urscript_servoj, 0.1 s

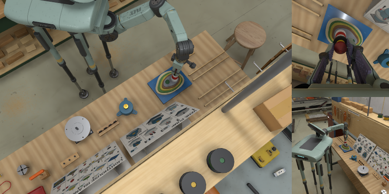R joints -23 119 77 84 62 105 -50, 684 -214 204, -1 1 -100, -31 -95 0, 30. Torso joints 606. Base. Camera 594 -808 1412, -4 31 -95, 98 17 1
servoj([-0.4047, 2.0701, 1.3403, 1.4640, 1.0766, 1.8322, -0.8685])
rq_move(190)
set_torso([0.606])
set_base([0.000, 0.000, 0.0000])

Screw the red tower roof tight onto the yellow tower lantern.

servoj([-0.4041, 2.0703, 1.3425, 1.4629, 1.0770, 1.8318, -0.8719])
rq_move(217)
